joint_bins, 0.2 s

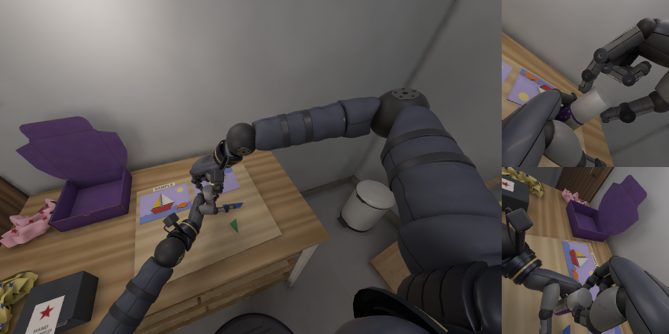R joints 98 35 -105 111 77 -42 28, 494 -11 198, -2 4 -100, 57 82 2, 15, tips 15 26 124, 15 67 125, 6 45 63, -10 43 56, -22 42 51. L joints 11 21 -43 106 13 -15 99, 500 -60 136, 17 -98 -10, -98 -17 6, 85, tips 15 3 124, 21 -97 126, 4 -96 125, -13 -97 122, -27 -94 107. Torso joints 702. Base. Camera 128 -25 636, 67 -22 -71, -32 -95 0

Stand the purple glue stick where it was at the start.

130 139 125 130 137 130 115 0 128 128 128 128 128 128 128 128 128 128 128 128 128 128 128 128 133 129 134 131 125 130 225 128 128 128 128 128 128 128 128 128 128 128 128 128 128 128 126 128 128 128
